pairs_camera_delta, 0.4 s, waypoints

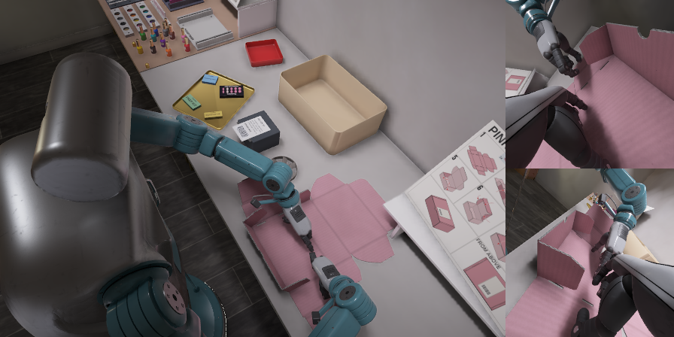R 180 305 1002, -1 49 87, -26 -84 47, 29, tips 16 17 107, 16 77 107, 6 44 74. L 140 203 1107, 10 52 85, -60 -65 47, 76, tips 15 16 121, 15 -106 123, 6 -44 74. Base. Camera 1030, 1 -58 -81

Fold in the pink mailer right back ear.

R: position x=+87 y=+0 z=+22 rotation rx=+0.0 ry=+7.5 rz=+0.8 grip=-1 thumb thumb_x=+1 thumb_y=+0 thumb_z=-1 index index_x=+0 index_y=+0 index_z=+0 middle middle_x=+0 middle_y=+0 middle_z=+0 | L: position x=-5 y=+6 z=+16 rotation rx=+0.2 ry=-0.7 rz=+0.4 grip=-15 thumb thumb_x=+2 thumb_y=-10 thumb_z=+3 index index_x=+2 index_y=+16 index_z=+4 middle middle_x=+0 middle_y=+0 middle_z=+0
